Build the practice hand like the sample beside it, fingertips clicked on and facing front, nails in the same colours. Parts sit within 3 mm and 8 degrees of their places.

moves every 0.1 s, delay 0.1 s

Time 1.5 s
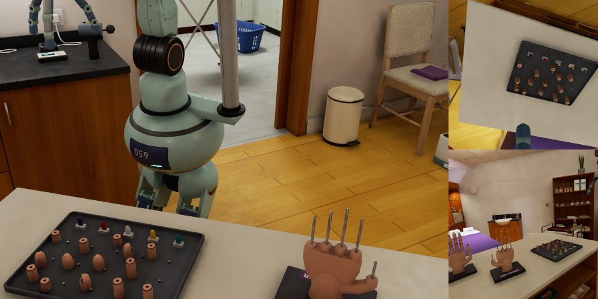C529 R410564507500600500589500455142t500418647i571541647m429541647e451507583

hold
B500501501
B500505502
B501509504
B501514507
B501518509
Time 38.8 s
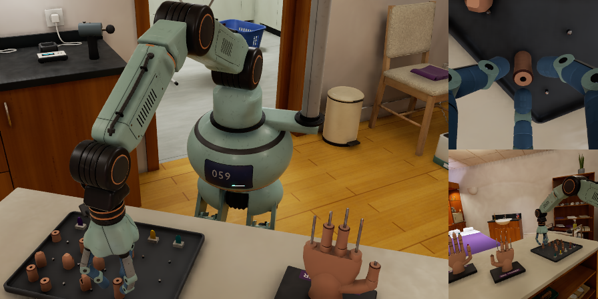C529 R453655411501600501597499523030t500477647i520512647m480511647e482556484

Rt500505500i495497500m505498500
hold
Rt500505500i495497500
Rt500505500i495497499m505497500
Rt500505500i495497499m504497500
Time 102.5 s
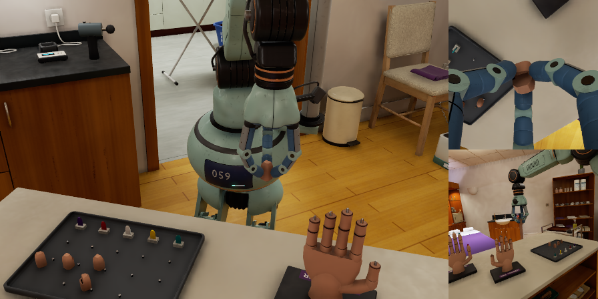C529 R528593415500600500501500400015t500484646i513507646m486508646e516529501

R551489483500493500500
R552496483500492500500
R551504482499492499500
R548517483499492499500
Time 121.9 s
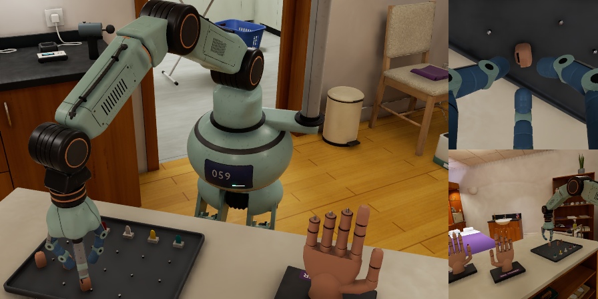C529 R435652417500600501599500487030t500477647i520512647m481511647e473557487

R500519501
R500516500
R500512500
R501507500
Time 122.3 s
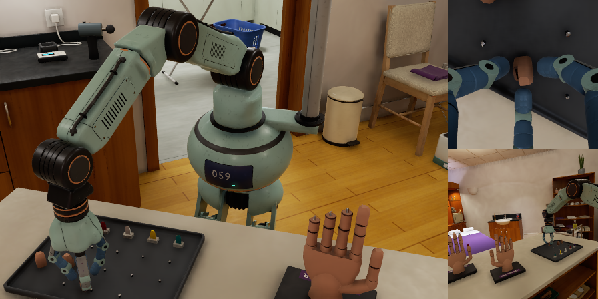C529 R435659417500600501599500487030t500477647i520512647m481511647e473561485

hold
hold
hold
Rt500505500i495497500m504498500
hold
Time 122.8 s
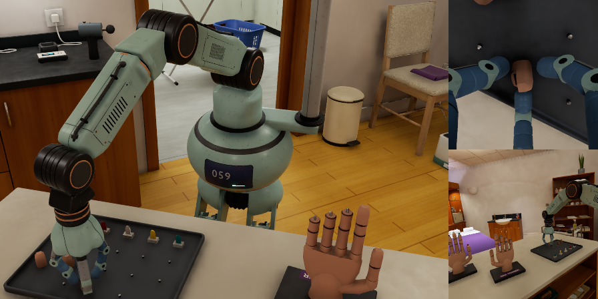C529 R435660417500600501599500487028t500478647i519511647m481511647e473561485

Rt500505500i495497500m505497500
Rt500505500i495497500m505497500
Rt500503500i497498500m505497500
Rt500504498i494496497m505497497
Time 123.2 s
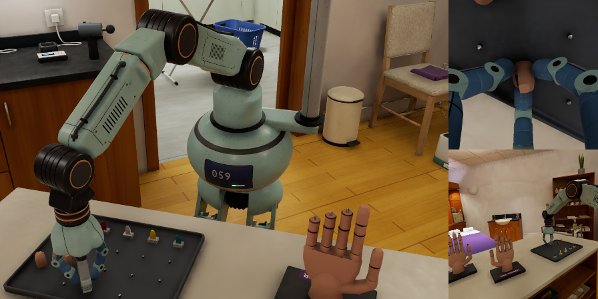C529 R435660417500600501599500487019t500482647i515509648m485509647e473561485

Rt500512494i484490490m515491491
Rt500520489i476485483m523487484
R500497500t500522488i474485481m525486482
R500491500m524486483
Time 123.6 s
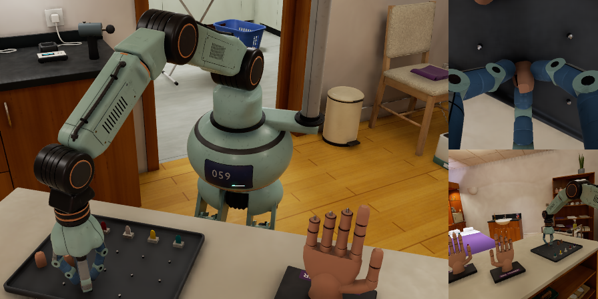C529 R435660417500600501599500487015t500484646i513508646m487508646e473561485

R503481500501503500500i475485482
R509470500501509500500
R518463498500516500500
R529462497500523500500
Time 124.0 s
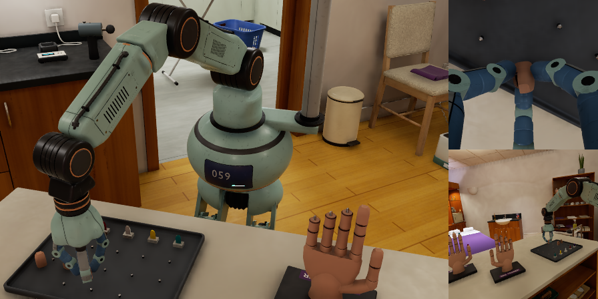C529 R438650417500600501598500478015t500484646i513508646m487508646e476554487

R537464496500527500500
R542468497500529500500
R544471497500529500500
R545473496500529500500
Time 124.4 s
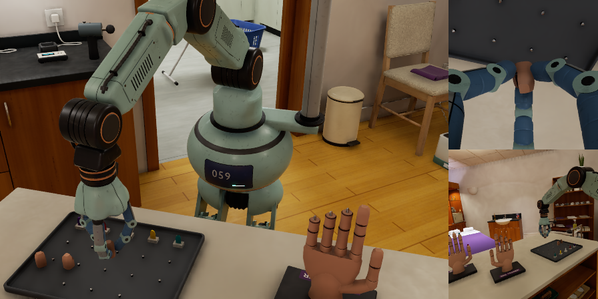C529 R457634415500600500578500437015t500484646i513508646m487508646e486543491

R546474496500530499500
R547476496500529499500
R548477496501529499500
R548479496501529499500t500521488i476484482m522485484
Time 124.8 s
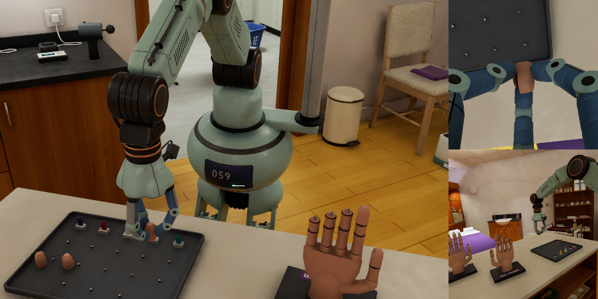C529 R475624414500600500549500413015t500484646i513508646m487508646e496536494

R548480496500529500500
R549481496500529500500
R550481496500530499500
R549482495500530499500
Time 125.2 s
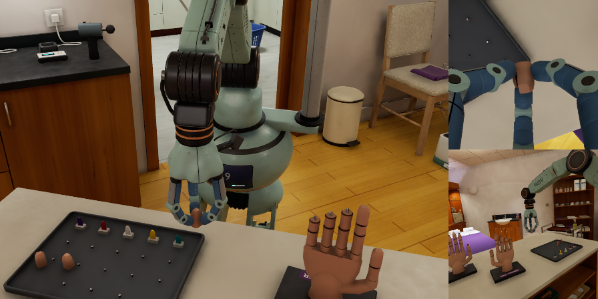C529 R496616412500600500507500400015t500484646i513508646m487508646e505533496

R549482496500529500500
R550482496500529500500
R551484496500529499500
R551485495500529499500
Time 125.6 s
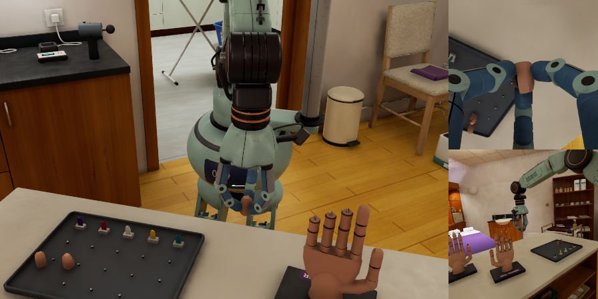C529 R520607411500600500459500409015t500484646i513508646m487508646e513533496

R550485495500529500500
R551486496499530500500
R550488496499529499500
R546490496500526499500
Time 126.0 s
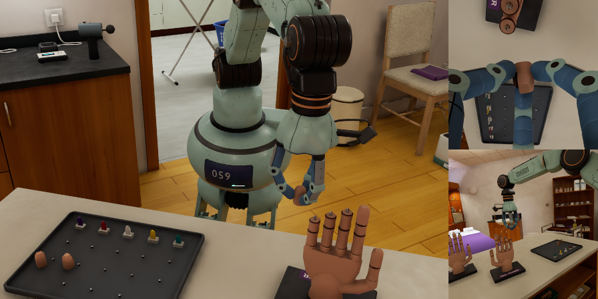C529 R539602409499600499428499431015t500484646i513508646m487508646e523536494

R538493497500519499500i477483482
R525497498500511499500
R513499499
R505501499500501500500
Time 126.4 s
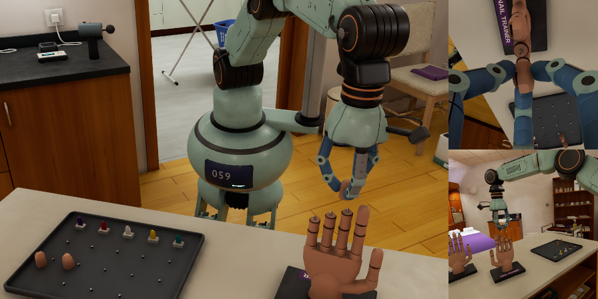C529 R554599408500600500413500450015t500484646i513508646m487508646e529540491

hold
R500500500
hold
R499501500500501499500
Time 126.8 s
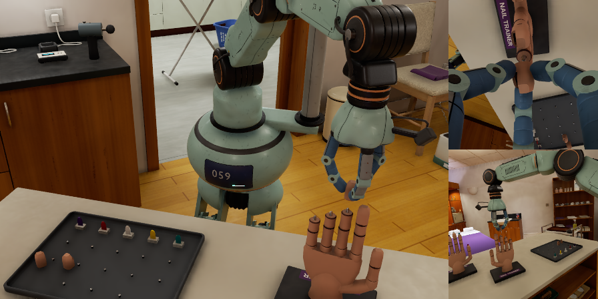C529 R554599408500600499413500450015t500484646i513508646m487508646e529540491

R499503500500502498500
R499506500501503498500
R499509500
R499510500500501500500
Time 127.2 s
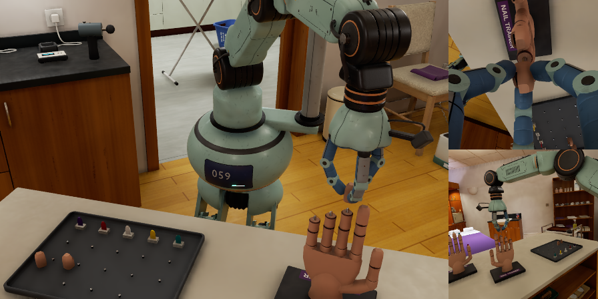C529 R554602408502600500412502453015t500484646i513508646m487508646e528540491

R500509500
R500507500
hold
hold
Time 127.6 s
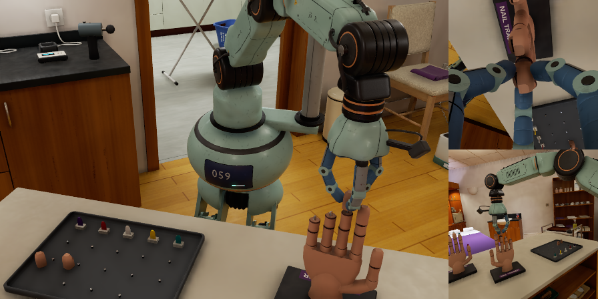C529 R554604408502600500411502454015t500484646i513508646m487508646e528540491

hold
R500503500
R500505500501501500500
R500508500i477483483m521484485
R500510500
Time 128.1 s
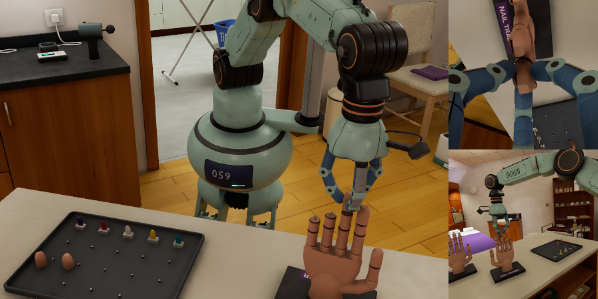C529 R554605408502600500411502454015t500483646i513507646m488507645e528541491

R500513501
R500515500
R500516500i475487483m523487484
R500517500
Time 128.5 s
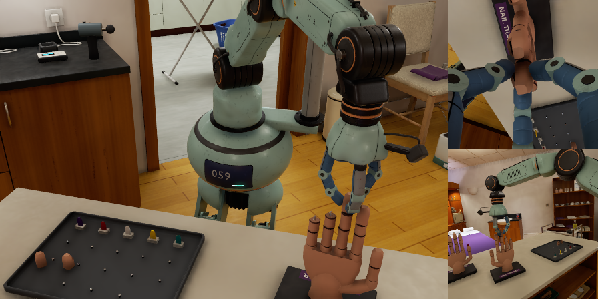C529 R554607408502600500411502454015t500482647i513506645m488506644e528541491

hold
R501513500
R501506500
R501500500
